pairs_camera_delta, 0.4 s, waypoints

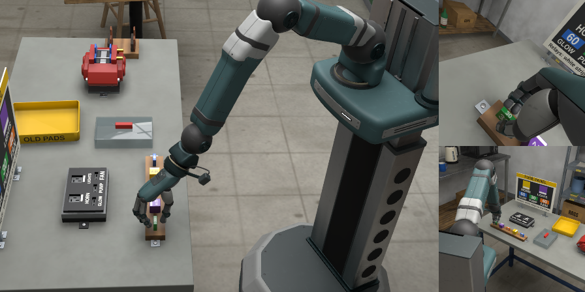R -159 185 1568, -2 86 51, -94 16 -30, 22, tips 15 28 125, 21 65 126, 4 65 125. Base. Camera 1206, 7 -76 -64

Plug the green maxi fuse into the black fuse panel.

position x=+0 y=+0 z=+0 rotation rx=+0.1 ry=+0.0 rz=+0.1 grip=-14 thumb thumb_x=+0 thumb_y=+8 thumb_z=+0 index index_x=+0 index_y=-9 index_z=+0 middle middle_x=+0 middle_y=-7 middle_z=+0 | base forward=+0 left=+0 turn_left=+0.0
